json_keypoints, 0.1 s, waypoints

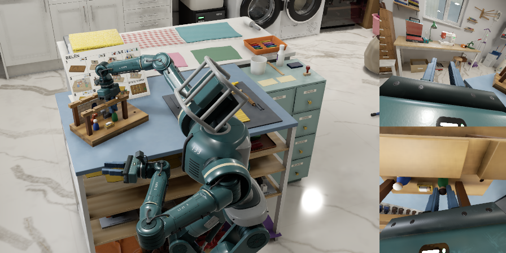R 406 -552 98, -14 20 -97, -68 -73 -5, 18. L 455 13 187, 97 -26 0, -26 -97 -1, 30. Base. Camera 407 1334 1225, -17 -82 -55, -98 20 0
{"right": {"points": [422.2, -575.6, 215.0, 418.9, -537.8, 99.5, 392.8, -565.9, 97.5]}, "left": {"points": [339.0, 43.8, 186.1, 448.5, -11.5, 186.4, 461.5, 37.3, 187.0]}, "base": [0.0, 0.0, 0.000]}

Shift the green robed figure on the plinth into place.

{"right": {"points": [422.2, -575.1, 213.0, 418.2, -538.5, 97.3, 393.5, -565.2, 95.4]}, "left": {"points": [338.9, 43.8, 186.6, 448.3, -11.5, 186.9, 461.3, 37.3, 187.5]}, "base": [-0.2, -0.3, 0.000]}
